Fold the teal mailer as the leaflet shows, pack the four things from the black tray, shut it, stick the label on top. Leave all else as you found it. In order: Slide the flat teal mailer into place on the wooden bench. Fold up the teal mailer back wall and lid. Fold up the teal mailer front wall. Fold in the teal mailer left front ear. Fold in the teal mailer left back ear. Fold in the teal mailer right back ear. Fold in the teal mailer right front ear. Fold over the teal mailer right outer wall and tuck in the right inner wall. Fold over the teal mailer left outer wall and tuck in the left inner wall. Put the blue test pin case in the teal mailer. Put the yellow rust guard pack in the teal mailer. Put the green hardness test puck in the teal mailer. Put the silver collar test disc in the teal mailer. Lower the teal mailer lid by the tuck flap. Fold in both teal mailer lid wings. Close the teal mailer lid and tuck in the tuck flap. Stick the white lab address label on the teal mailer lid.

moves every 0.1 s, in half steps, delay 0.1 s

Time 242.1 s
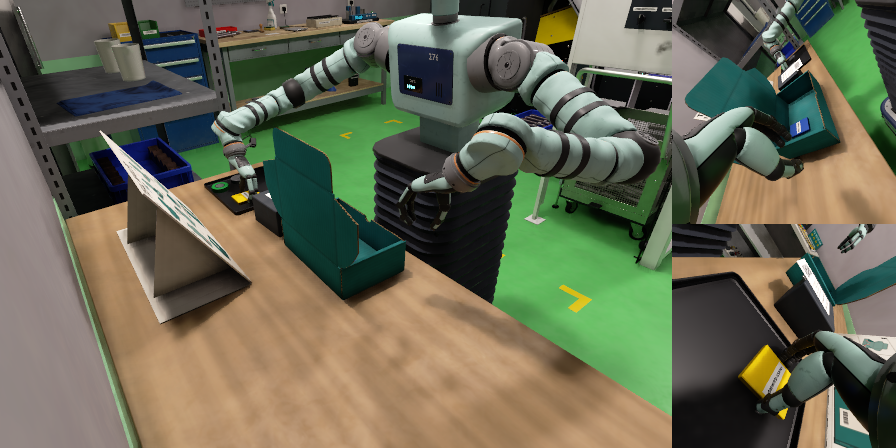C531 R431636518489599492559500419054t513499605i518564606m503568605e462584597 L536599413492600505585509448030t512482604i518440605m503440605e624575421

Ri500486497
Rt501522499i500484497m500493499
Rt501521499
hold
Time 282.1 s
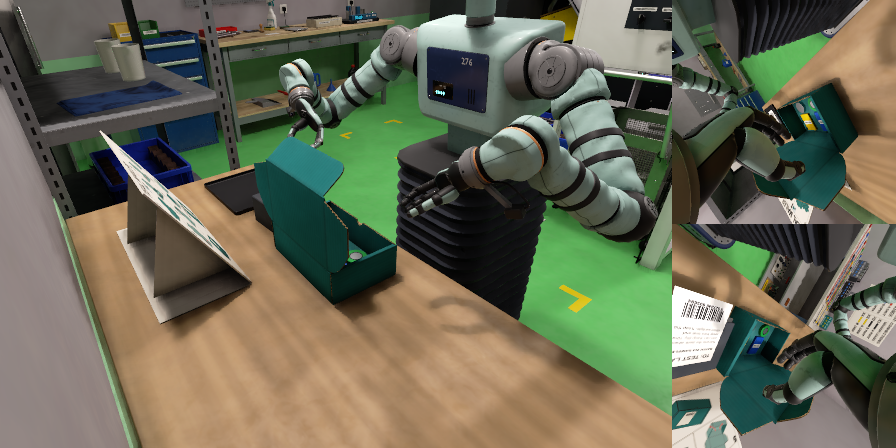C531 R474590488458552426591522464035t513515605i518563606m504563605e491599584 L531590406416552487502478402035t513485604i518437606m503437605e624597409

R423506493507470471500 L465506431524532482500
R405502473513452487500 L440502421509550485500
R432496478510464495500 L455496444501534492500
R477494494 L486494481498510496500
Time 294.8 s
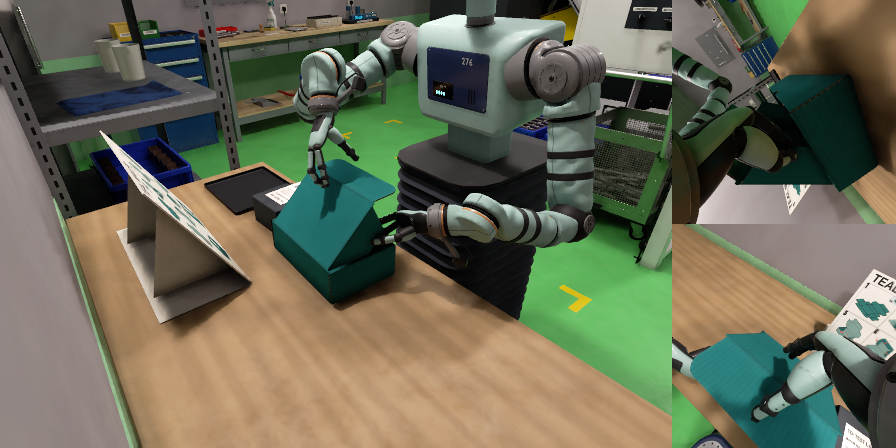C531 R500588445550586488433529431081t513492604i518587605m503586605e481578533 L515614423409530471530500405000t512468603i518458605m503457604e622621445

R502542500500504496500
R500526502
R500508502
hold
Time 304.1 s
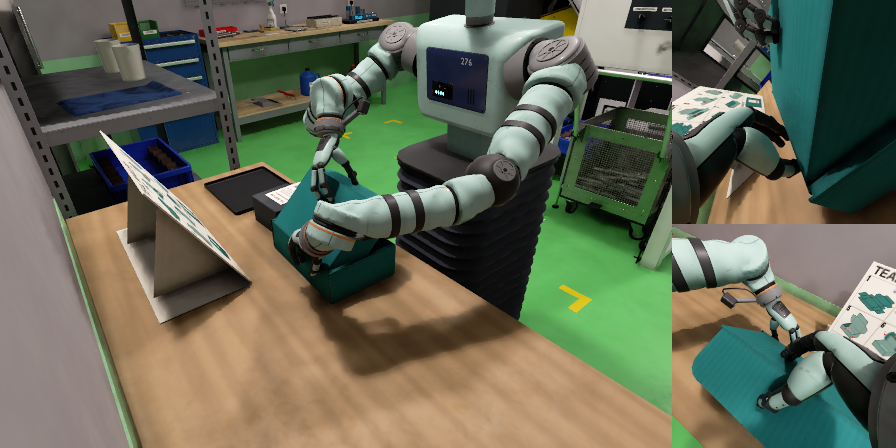C531 R500598444542587476430515430060t513505605i517575606m503580605e486589536 L481624416490598514559517421030t513482604i517439605m503439605e566580415

R502512504480502520500t499504500i500501500m500499500
R502512502480500520500i500502500m500497500
R502512502478500522500t499509500i500501500m500496500
R502512502476500524500i500499500
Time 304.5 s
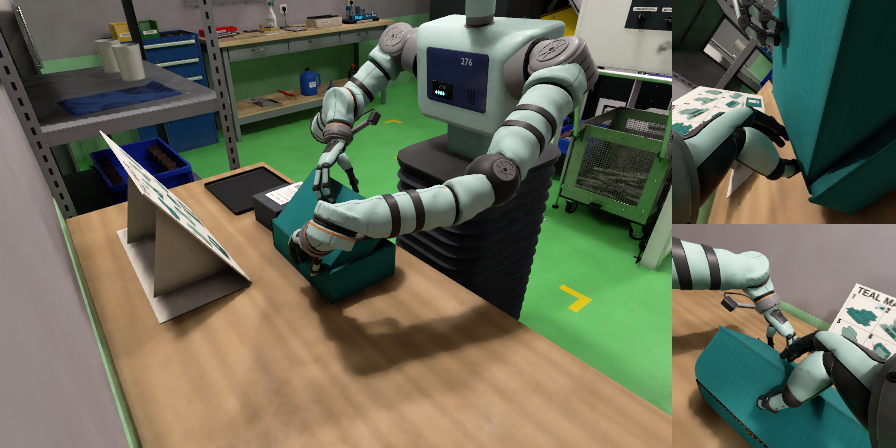C531 R500601444529588463429494430060t513504605i517573606m504579605e489596542 L481624416490598514559517421030t513482604i517439605m503439605e565580415

R502512500476500524500
R502514500478500522500t499507500i500497500m500497500
R502516500478500522500
R504516502478500522500 Li501500500
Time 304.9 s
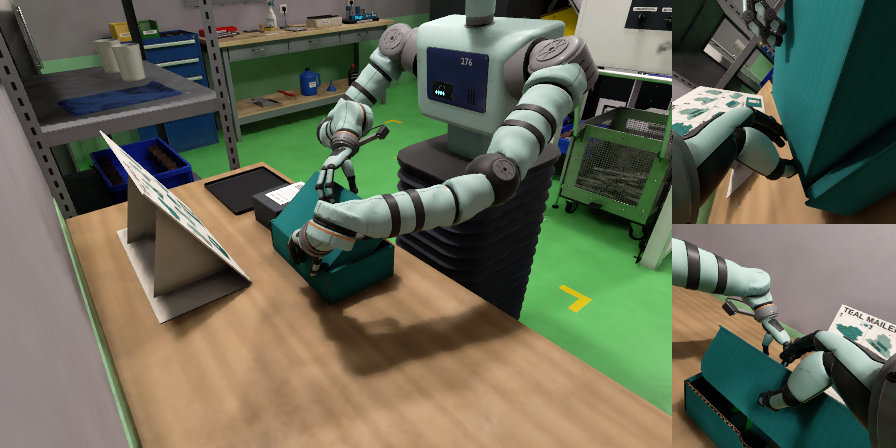C531 R500603444514584448432470433055t514506605i517571606m504576605e493602549 L481624416490598514559517421030t513482604i517439605m503439605e565580415

R506518503482502520500
R506520503483502516500t499505500
R506522503485500515500
R507522505485500515500
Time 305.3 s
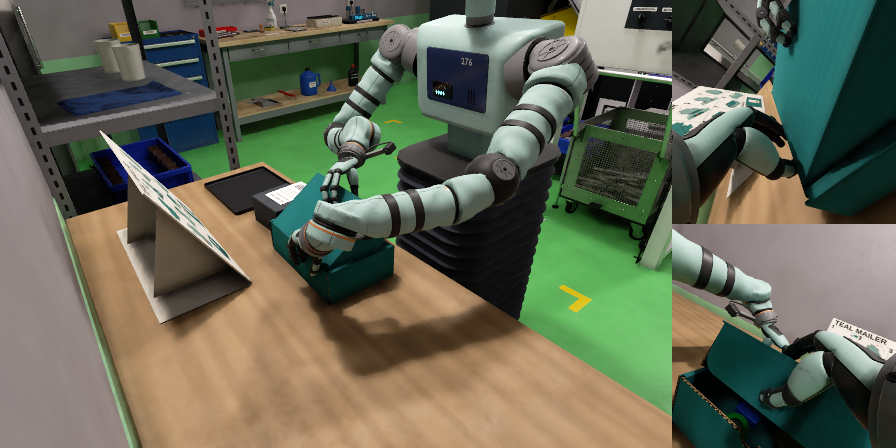C531 R501607444503578437437453438051t514509605i517570606m504575605e498608555 L481624416490598514559517421030t513482604i518439605m503439605e565580415

R509522505485500515500
R509520505485500513500
R507520505487500513500t498506500i500496500m500496500 Li501501500
R504512504493500509500
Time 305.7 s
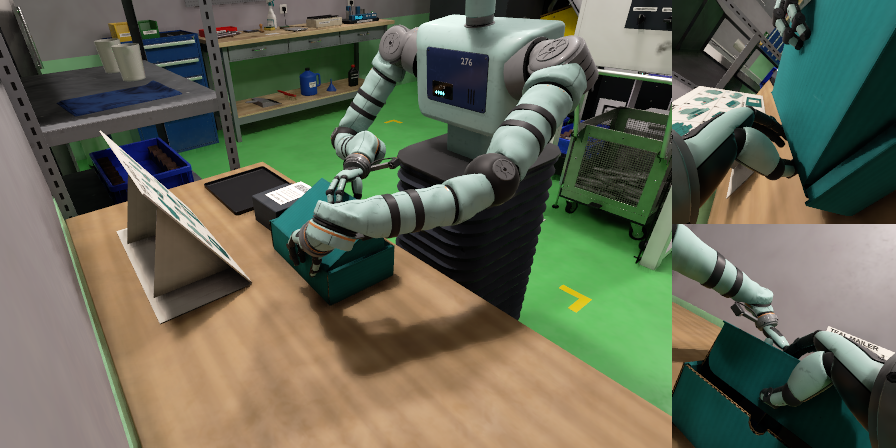C531 R503612445496571430443441444050t514510605i518571606m504575605e503612560 L481624416490598514559517421030t513482604i518439605m503439605e565580415

Ri500495500
R500500500
Rt499505499
Rt499504500i500497500m500498500
R502502502507500491500t500501500i500499500m500499500
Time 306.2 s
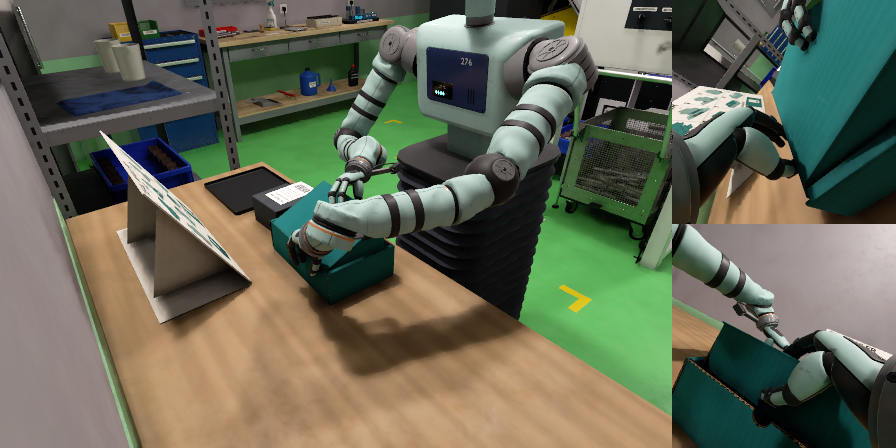C531 R503613446494569428444438445048t514511605i518570606m504573606e505613561 L481624416490598514559517421030t513482604i518440605m503439605e565580415

R505504506516500482500t500499500i500501500m500501500 Li500500499
R507504507520500480500t500499500i500501500m500501500e479484486
R507506507522500480500i500501500m500501500
R509508507522500480500t500499500i500502500m500501500
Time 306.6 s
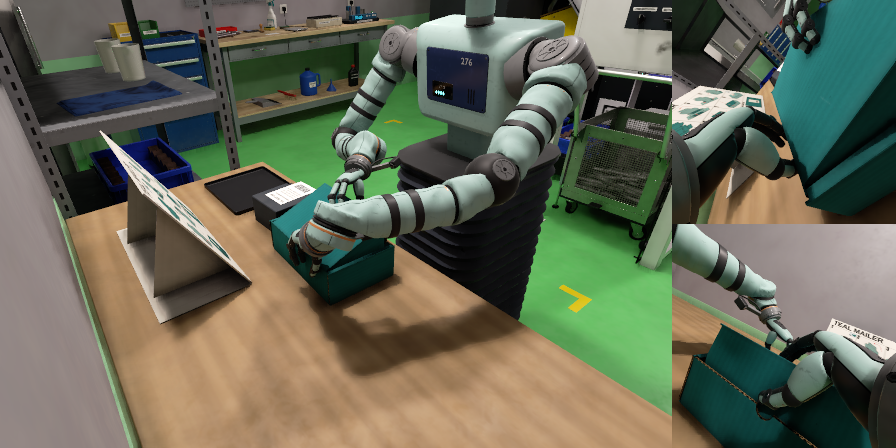C531 R504614447502576435438450439054t515508605i518573606m504577605e503612560 L481624416490599514559517421030t513482604i518440605m503439605e565580415

R509508507520500480500t500493500i500506500m499503500 Li500499501
R509508507518500480500t499487500i500511500m499509500
R509510507516500482500t499484499i500511500m498513500
R507512505517500484500t499488498i500509498m498512499
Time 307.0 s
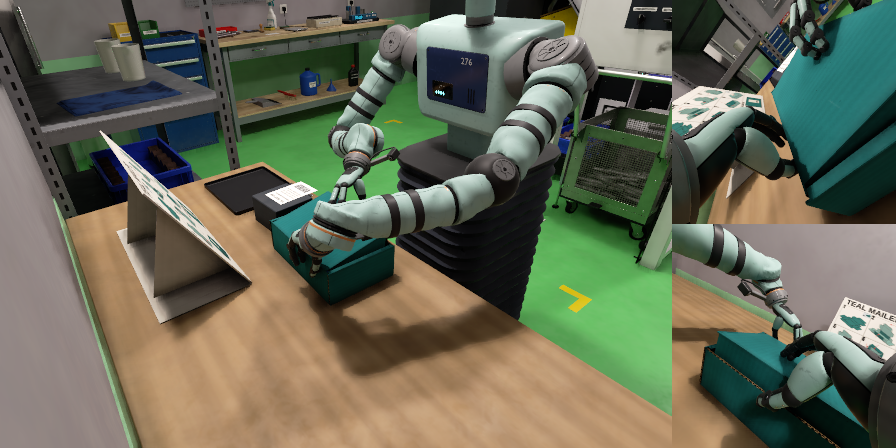C531 R506616448514584448432470433067t514502605i518579606m505583605e501610557 L481624416490598514559517421030t513482604i518439605m503439605e565580415

R506512503516500482500i500505498m498507499e487488485
R504514504516500482500m498501500e487488485
R505514506517500484500m498498501
Rm498495502 Li500501500
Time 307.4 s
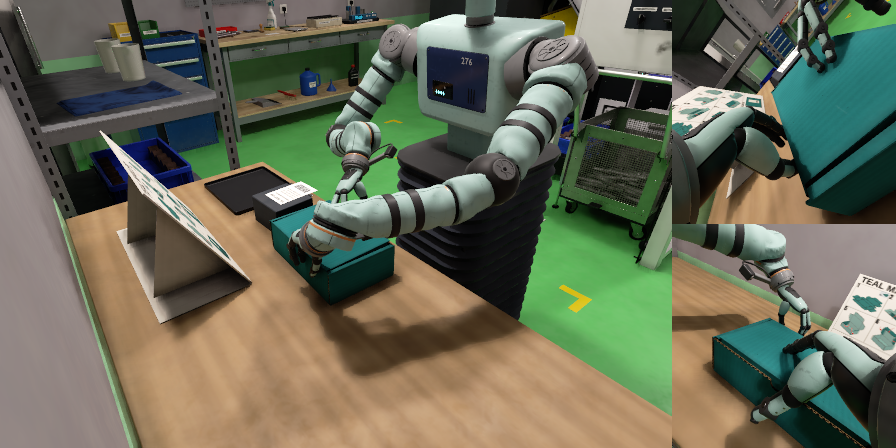C531 R508619450525587458429487431081t513490603i518585605m504597604e499609554 L481624416490598514559517421030t513482604i518439605m503439605e565580415

R502504502504500496500m497492502
R502504502m497490503
Rm497488503
Rm497486503
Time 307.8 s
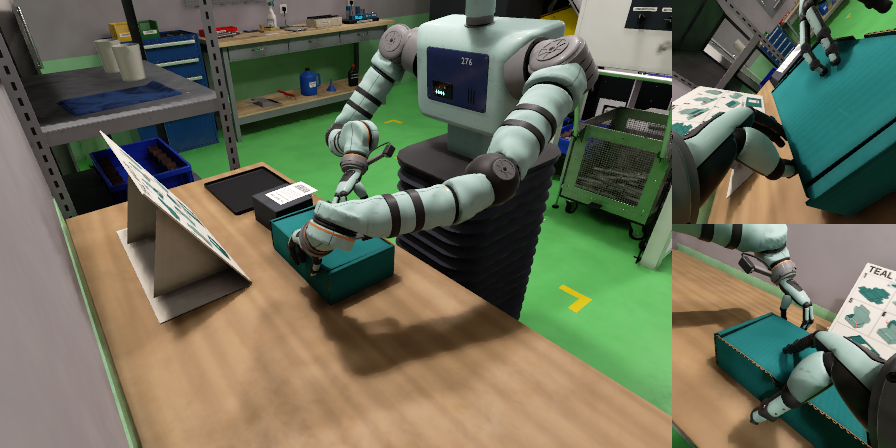C531 R508620450528588461429491430081t513490603i518585605m505599603e499608553 L481624416490598514559517421030t513482604i518440605m503439605e565580415

Rm496484504
Rm496482504
Rm496481504
Rm496480503
Rm496479503
Rm496478503
Rm496479503
Rm496478502
hold
Rm497478502
hold
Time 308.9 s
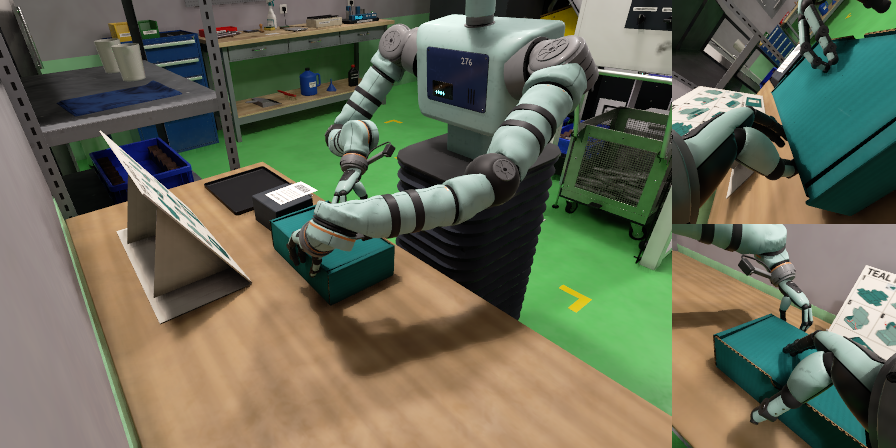C531 R508619450527588460429490430081t513490603i518586605m504591604e499608553 L481624416490598514559517421030t513482604i518440605m503439605e565580415

hold
Rm497480502 Li501500500
hold
hold
Rm496480502
hold
hold
hold
Li499500500
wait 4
R493474511506500497500t500507501i500499500m498486501 L505460486i501500500
R480442520504502502500t500513501i500493500m499489500 L513424469500496502500
R461444538499506514500t500516501i500490500m502497499 L546426460502488504500
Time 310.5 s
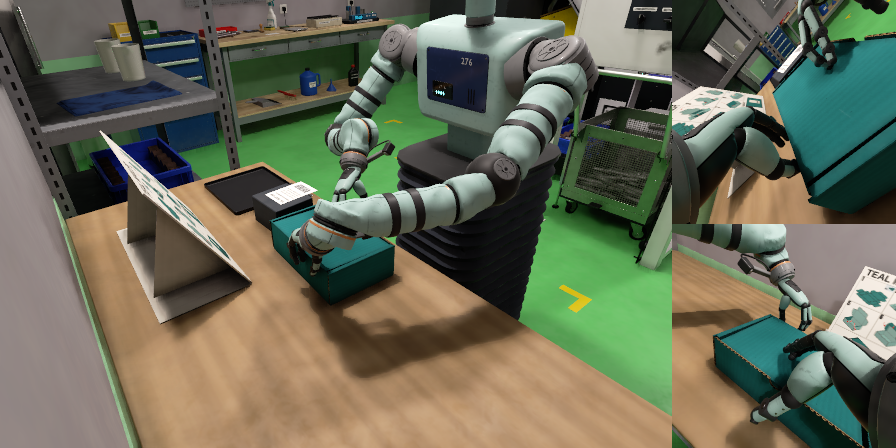C531 R507617451527588461429491430078t513491603i518586605m501579606e498607553 L481621415490599514559517421030t513482604i517439605m503439605e566579414

R443464558498510526500t500514500i500492499m502494499 L582442458506484503500
R434480570497512534500t500514500i500491499m501488500 L602450456507480505500
R427490579496514541500t500514500i500489500m500488500e486488588 L608454456507478505500e624504454
R423496581494514543500i500487500m500488500e491484595 L613458461509478505500
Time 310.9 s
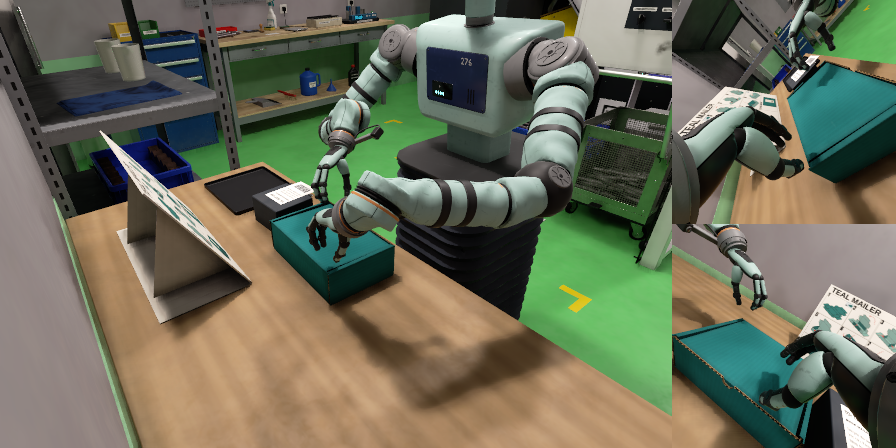C531 R494609462509591459427477435051t513509604i518574605m503571605e494605563 L496607405484598514567521429030t513482604i518439605m503439605e586580402

R423496581494514543500t500503500i500488500m500495500e499482595 L614460471511476507500
R423496579494516543500t500502500i500495500m500495500e505480592 L615462485511472511500
R423498579496516543500t500499500i500499500m500499500e510476587 L612468498509472511500
R425498579496514543500t500508499i500496499m500496499e518476583 L571480503507484505500
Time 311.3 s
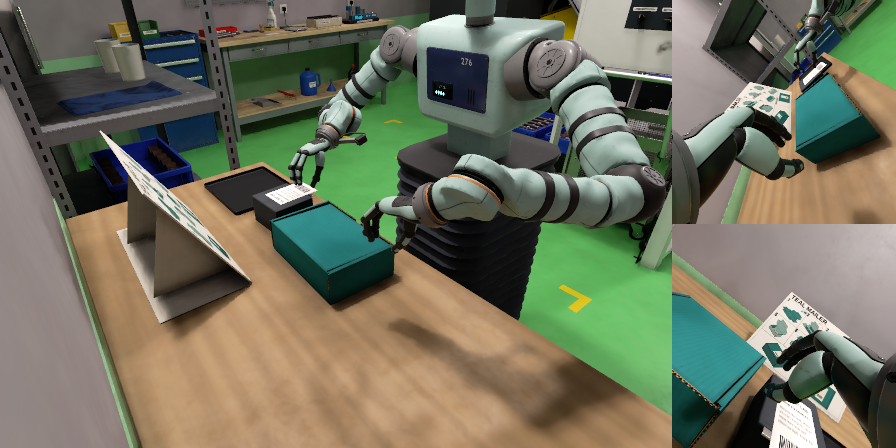C531 R476608479475586456432452445030t513518604i518560605m503561605e493601584 L521598398474595516578530446030t513482604i518439605m503439605e617580397

R429498575496512541500t500501500i500498500m500499500e521478572
R454500546496508524500t500506499i500496499m500497499e514488541 L500500502
R483500516499504508500t500498500i500500501m500501500
Rm500501500
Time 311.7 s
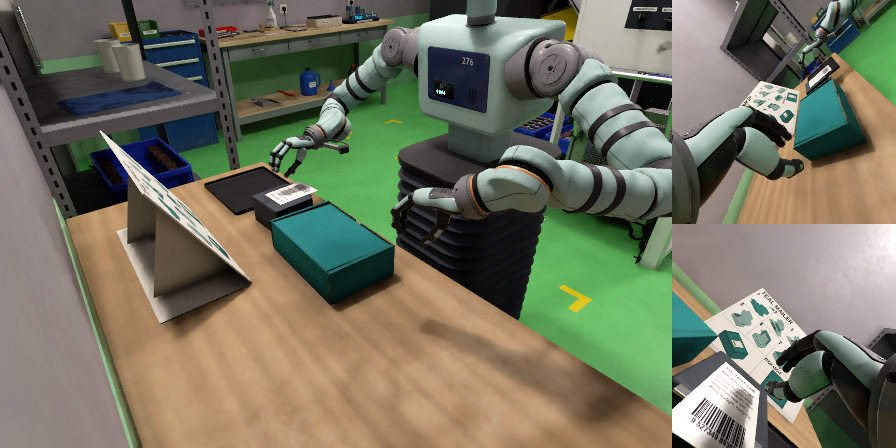C531 R461608494450575456443434452024t513522604i518558605m503558605e496596599 L530596399471594517581534452030t513482604i518439605m503439605e628579399

hold
hold
R502498502
L500498502500498500500 B496500500
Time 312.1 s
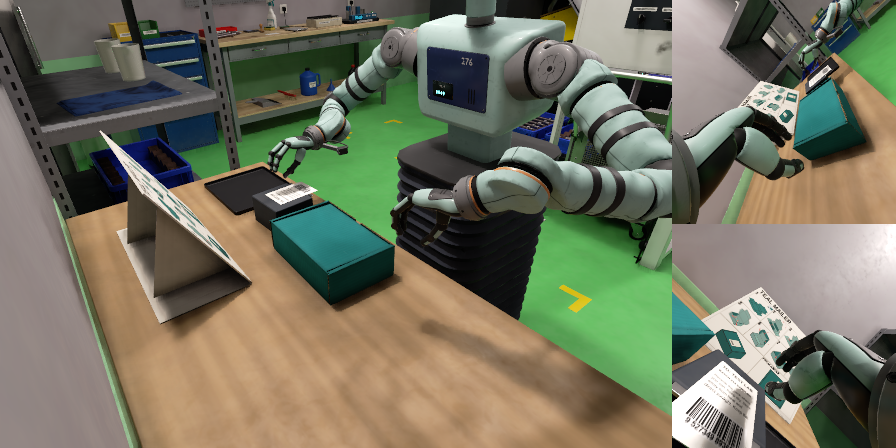C531 R461608494449575457443433452026t513520604i518558606m503559605e496596599 L530596399471594517581534452030t513482604i518439605m503439605e628579399

B484502500
B469504500
B457505500
B451505500
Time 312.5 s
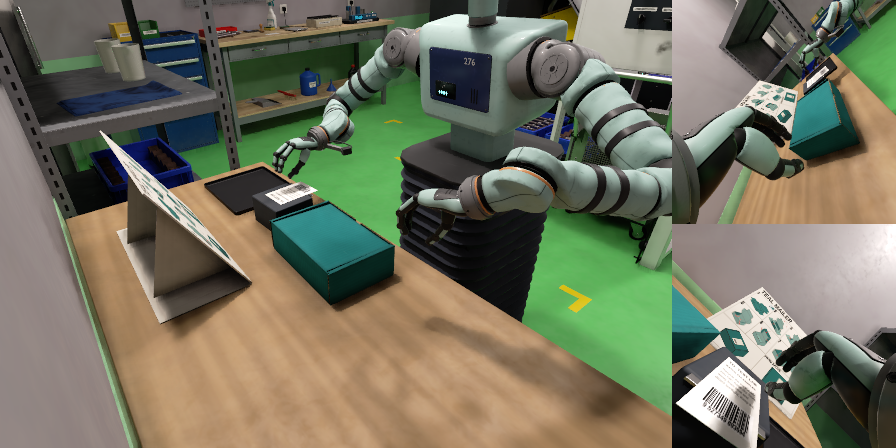C531 R466609496450575457442434452026t513520604i518558606m503559605e503596602 L534597401471594517582533453030t513482604i518439605m503439605e635579402

B451505500
R494502499500500500500 B459504500
B472503500
hold
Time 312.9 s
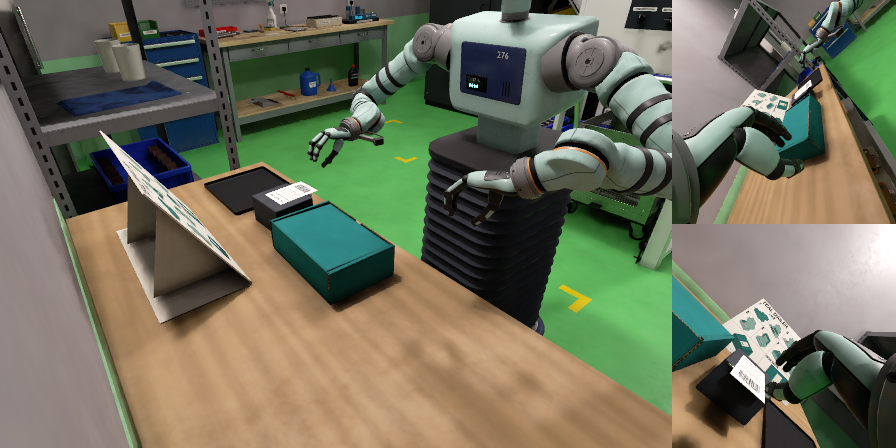C531 R487607508448574457444433452026t513520604i518558606m503559605e521596612 L556595413470594517581534453030t513482604i518439605m503439605e653579412

R489504495
hold
hold
hold
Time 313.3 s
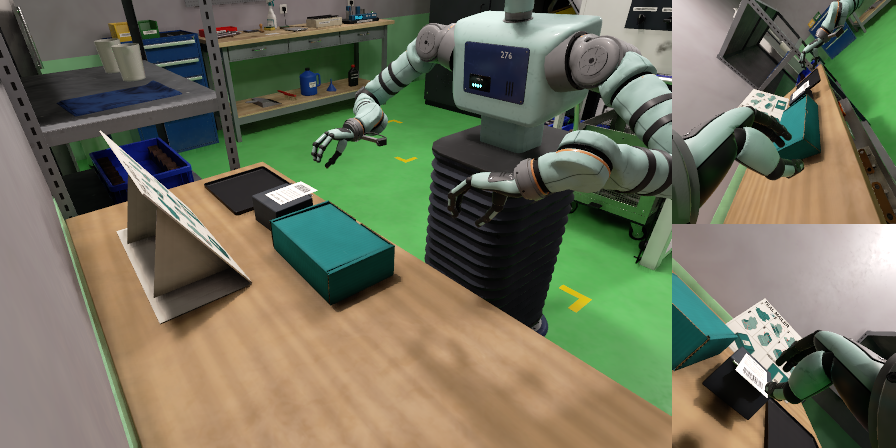C531 R487608508449575457443433452026t513520604i518558606m503559605e523596613 L556597413471594517582534453030t513482604i518439605m503439605e655579413

hold
hold
hold
hold
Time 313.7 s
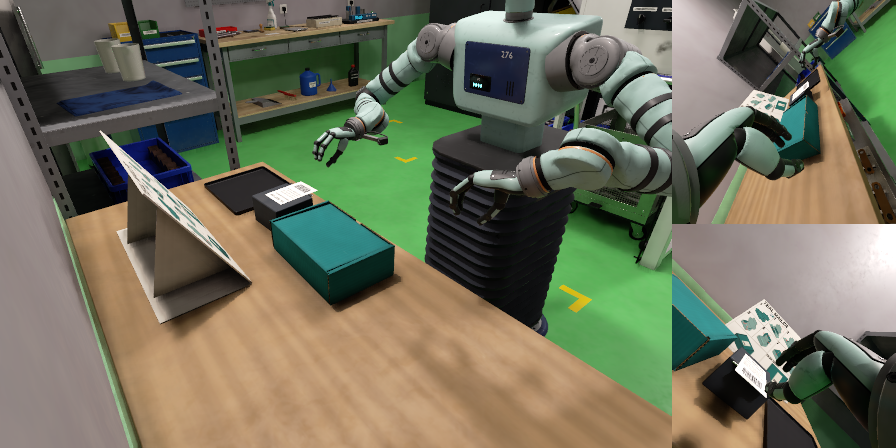C531 R488608509449574457443433452026t513520604i518558606m503559605e523596613 L557596413470594517581534453030t513482604i518439605m503439605e655579413

hold
R496514496498500502500
R487532489
R483538486498500502500
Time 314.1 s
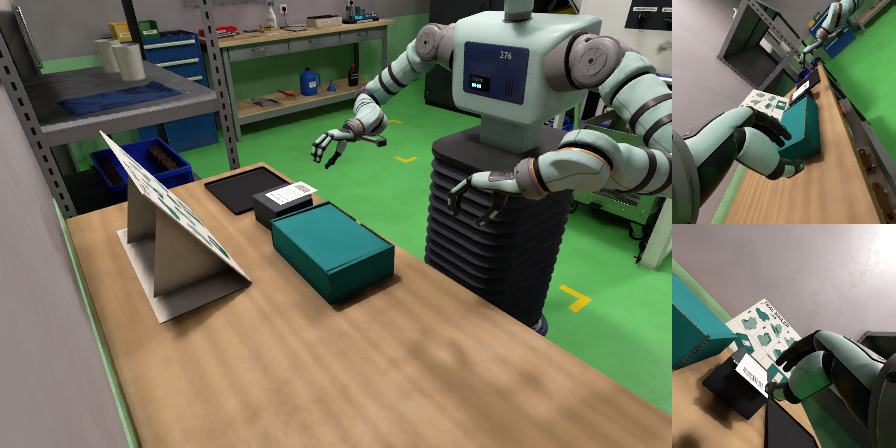C531 R487609508448574457444433452026t513520604i518558606m503559605e524597613 L557596413471594517581534453030t513482604i518439605m503439605e655579413

R483536486496500502500
R480530484
R480524484498500502500e494508476
R478514484
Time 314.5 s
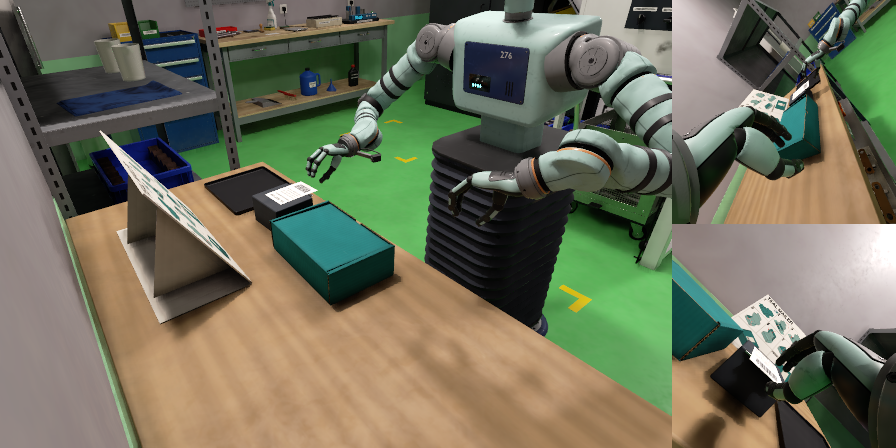C531 R482618504447572455444431454026t513520604i518558606m503559605e525601609 L557596413471594517581534453030t513482604i518439605m503439605e655579413

R478506484
R480500484
R483498486
hold
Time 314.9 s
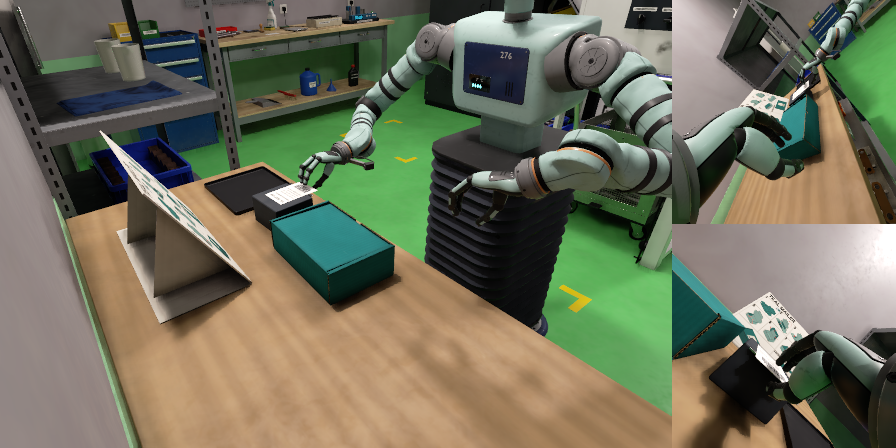C531 R477620500447572455445430454026t513520604i518558606m503559605e523602604 L557596413471594517581534453030t513482604i518439605m503439605e655579413

R498498500
hold
hold
Rt500502500i500495499m500498500
Rt500504500i500493499m500496500
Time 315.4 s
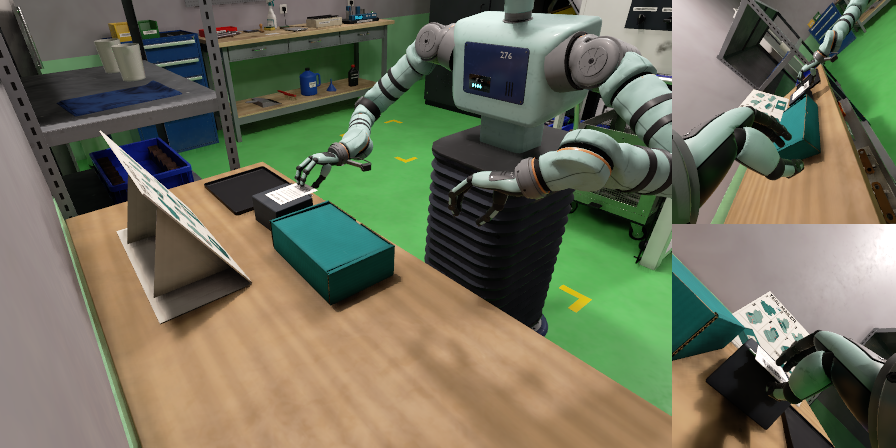C531 R476621498447572455445430454026t513520604i518558606m503559605e522602603 L557596413471594517581534453030t513482604i518439605m503439605e655579413

Rm500496500
Rt500503500i500496500m500495500
Rt500503500i500496500m500495500
Ri500496500m500495500
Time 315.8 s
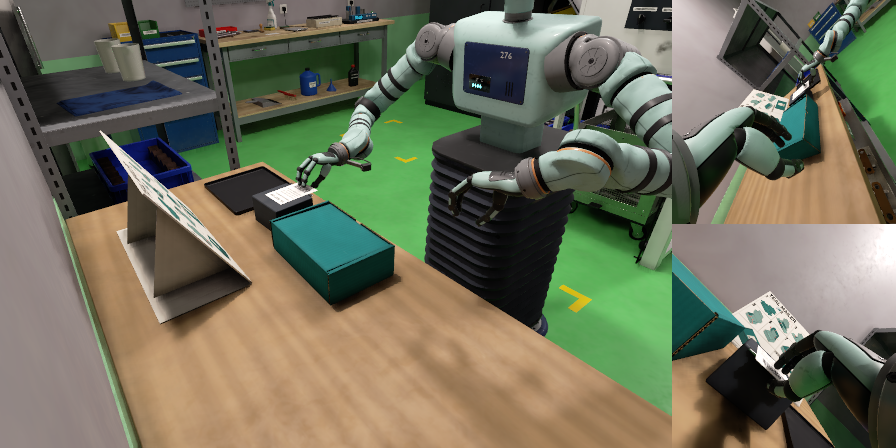C531 R476621498447572455445430454016t513524604i518551605m503554605e522602603 L557596413471594517581534453030t513482604i518439605m503439605e655579413

Rt500503500i500496500m500495500
Rt499503500i500496500m500495500
Rt499503500i500496500m500495500
Rt500504500i500495500m500495500
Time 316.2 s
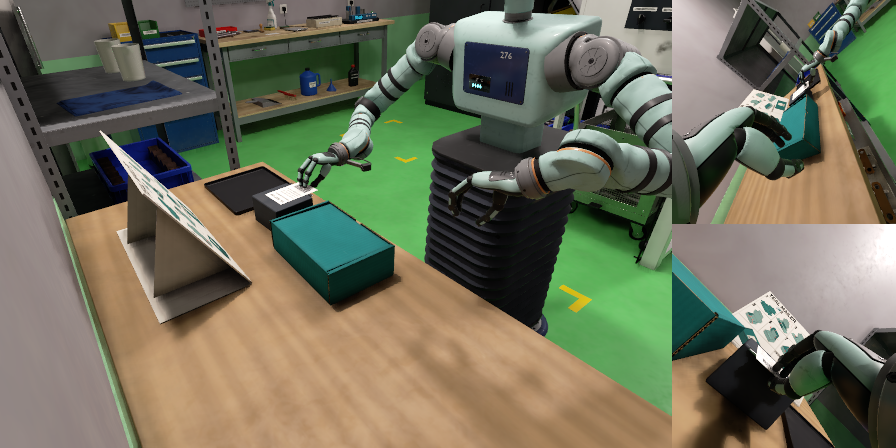C531 R476621498447572455445430454008t513527604i518547605m503548605e522602603 L557596413471594517581534453030t513482604i518439605m503439605e655579413

Ri500500499m501500500
Rt500502499i500499499m500499499
Rt500506498i500496498m500497498
Rt500507498i499494498m500496498
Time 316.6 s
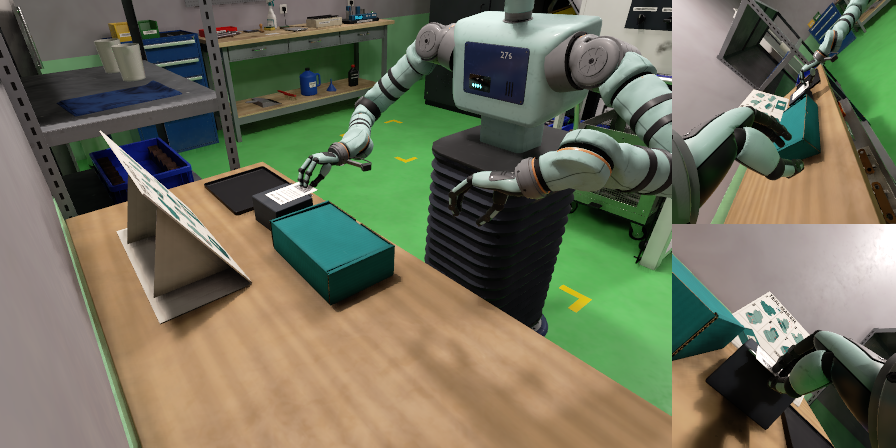C531 R476620498447572455445430454006t513527604i518545605m503547606e522602603 L557596413471594517581534453030t513482604i518439605m503439605e655579413

Ri499495499
R500498502
R500498502
hold
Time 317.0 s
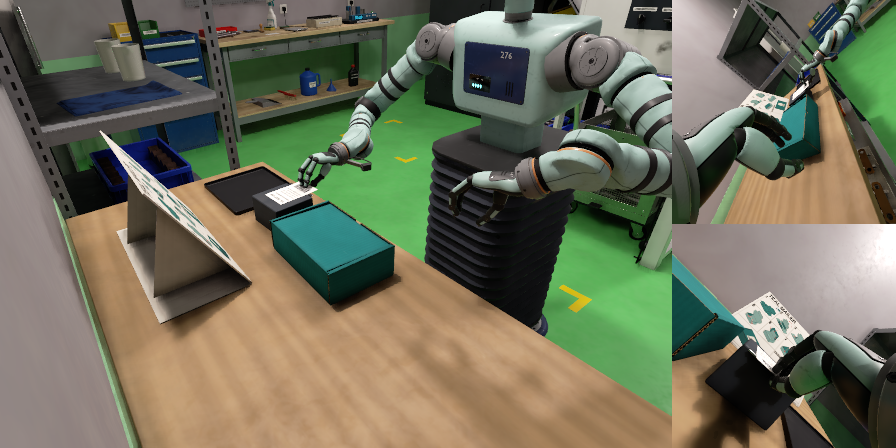C531 R476620498447572455445430454004t513529604i517544605m503547605e522602603 L557596413471594517581534453030t513482604i518439605m503439605e655579413

Rt501507498i500495498
Rt501508498i500494498m500496499
Rt501509497i500494497
Rt501510497i500493497m500496498
Rt501511497m500495498
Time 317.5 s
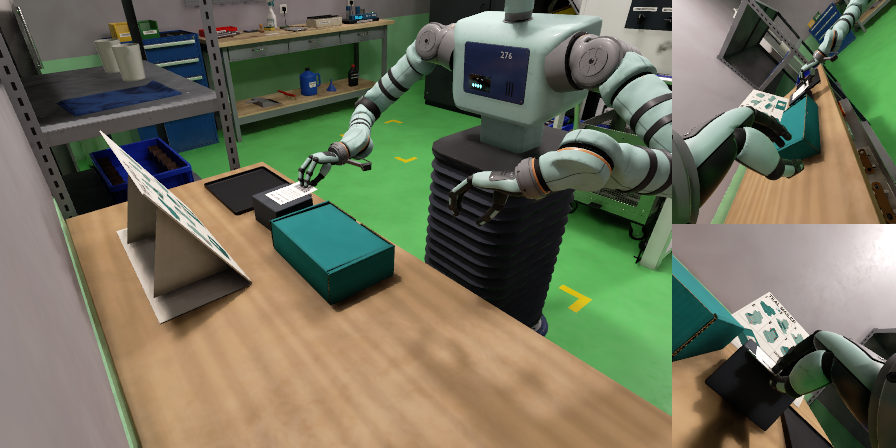C531 R476620498447572455445430454003t513529604i518543605m503546605e522601603 L557596413471594517581534453030t513482604i518439605m503439605e655579413

R502498504t501511497i499492497
R513484513t501511496
R526470524500502500500
R541454534496500504500t500506497i499490495m501494497e511490533
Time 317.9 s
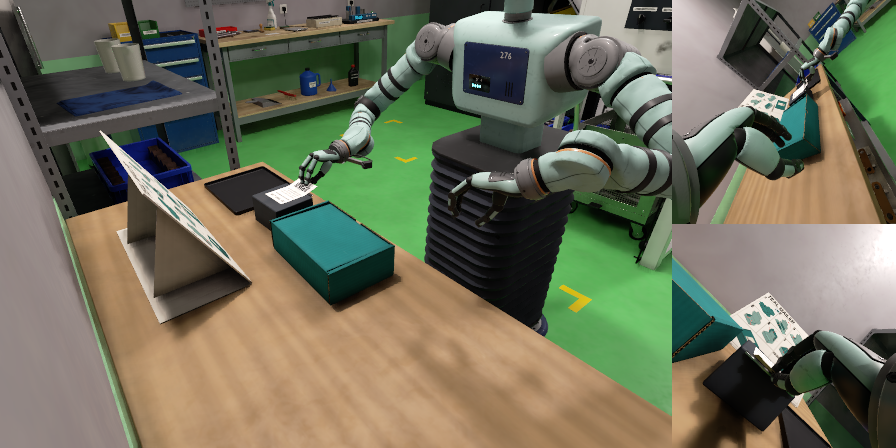C531 R478618500447572455445430454000t513533603i518543605m503544605e522601604 L556597413471594517581534453030t513482604i518439605m503439605e655579413

R544440536491500511500t501507498i499490496e511490537
R539432534489500513500
R537426529489500513500
R531426513491500511500t501509497m500497499
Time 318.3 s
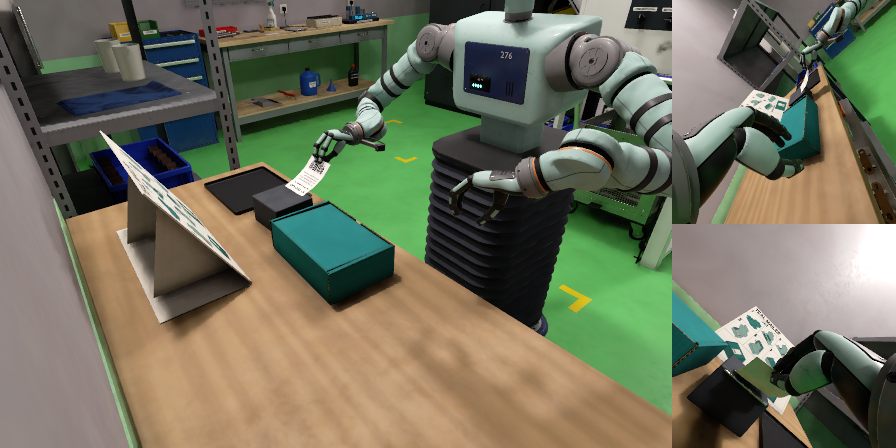C531 R487605507442565451450424458000t513533603i518541604m504543604e525599612 L557596413471594517581534453030t513482604i518439605m503439605e655579413

R525432492493502509500e494504482
R522452454495504507500e486522439
R517476420496504504500e487538403
R515490402496504504500e493540386
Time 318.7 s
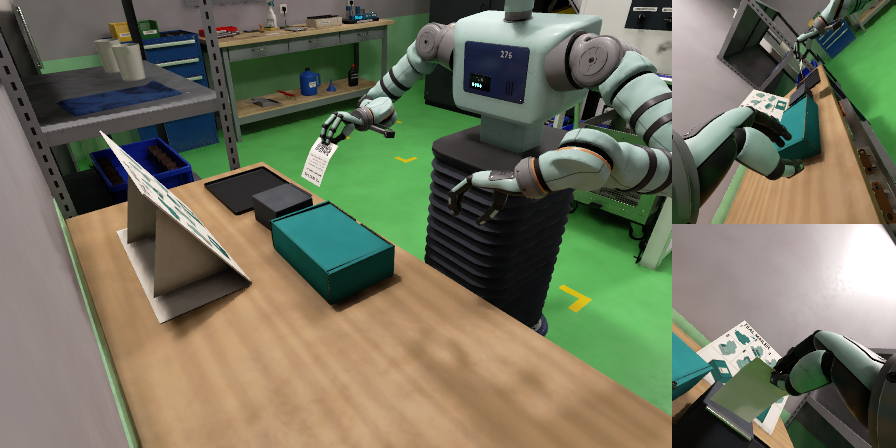C531 R492593501437559449454419463000t513533603i518541605m504543605e525601608 L557596413471594517581534453030t513482604i518439605m503439605e655579413

R515494398498504502500e499532382
R515494398498504502500e503520383
R517494400498504502500e506508387
R517494400e510500391
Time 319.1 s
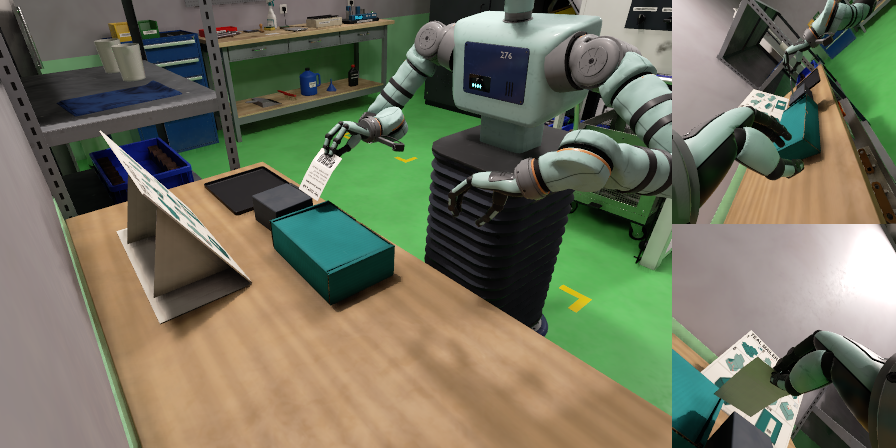C531 R494592478434557451454418466000t513533603i518541604m504543605e525608582 L557596413471594517581534453030t513482604i518439605m503439605e655579413

R515494398498504500500e512492392
R513494398498504502500
R512494409500502502500
R509496445500502500500
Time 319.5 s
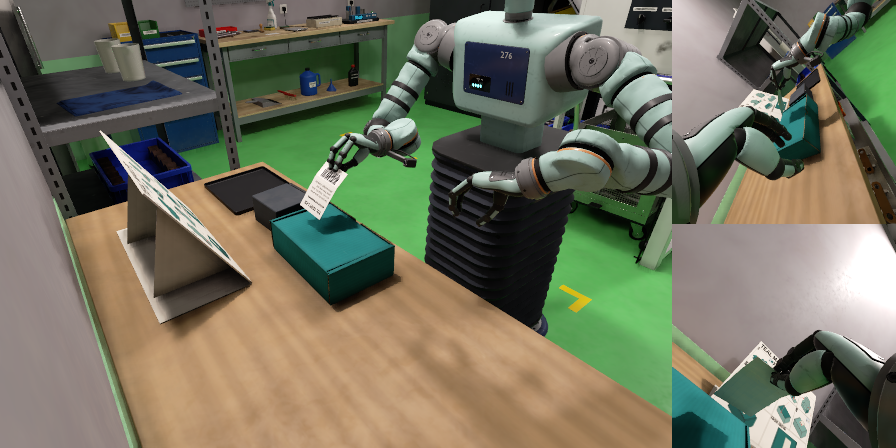C531 R497591455432556453454417468000t513533603i518541604m504543605e528607557 L557596413471594517581534453030t513482604i518439605m503439605e655579413

hold
hold
R499496506
hold
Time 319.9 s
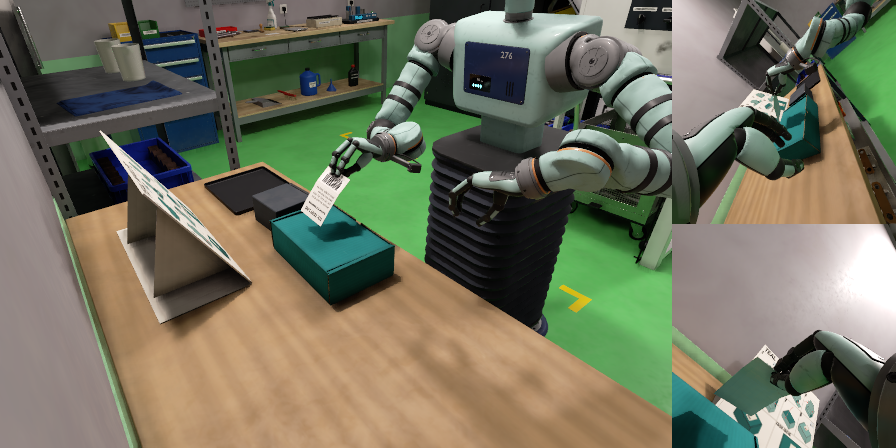C531 R498591450431556453454417468000t513533603i518541604m504543605e530605550 L557596413471594517581534453030t513482604i518439605m503439605e655579413

hold
R477518486496500502500
R458538476495500507500
R470540485e489488493
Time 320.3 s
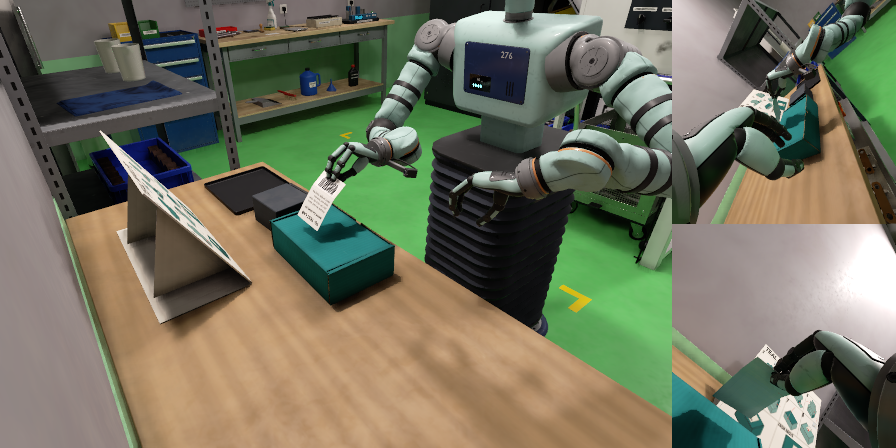C531 R495594448430554453455416470000t513533603i518541604m504543605e529605550 L557596413471594517581534453030t513482604i518439605m503439605e655579413

R492532497
R507530507
R515530513
R517528514
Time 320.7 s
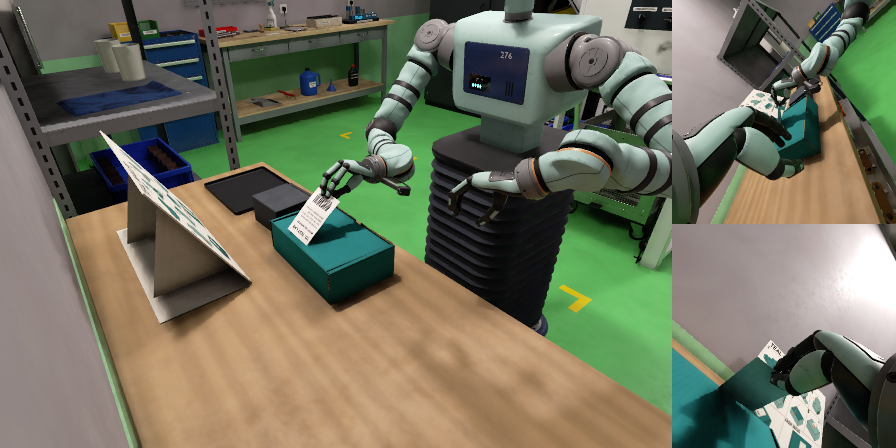C531 R493602447430553452456415470000t513533603i518541604m504543605e529604550 L557596413471594517581534453030t513482604i518439605m503439605e655579413

R517530514
R517530512
R515530513
R511530511
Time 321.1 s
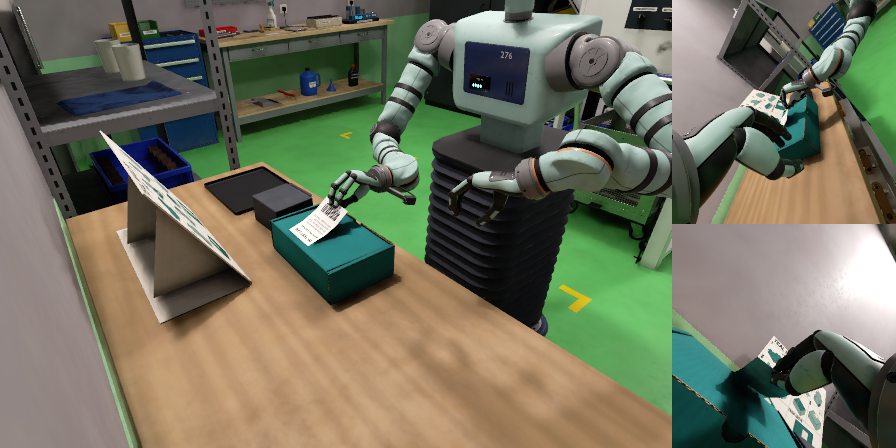C531 R497610449430553452456415470000t513533603i518541604m504543605e532608552 L557596413471594517581534453030t513482604i518439605m503439605e655579413

R509526507
R505514506
R502502504
hold
